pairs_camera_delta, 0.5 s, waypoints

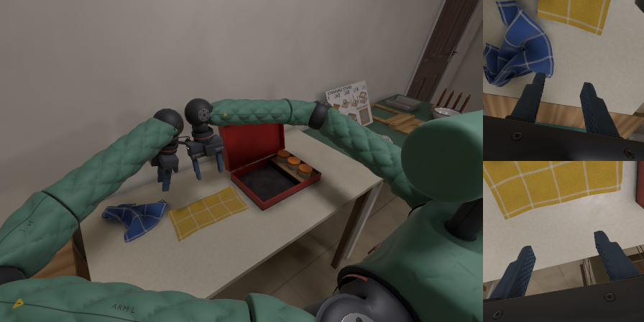R -110 39 828, 10 90 42, 86 -29 43, 70. L -257 72 789, -22 86 46, 53 50 -69, 42. Base. Camera 1531, 1 -81 -58

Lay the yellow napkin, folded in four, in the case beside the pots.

R: position x=-21 y=+139 z=+127 rotation rx=+9.5 ry=-6.1 rz=+3.2 | L: position x=+0 y=+0 z=+0 | base forward=+0 left=+0 turn_left=+0.0
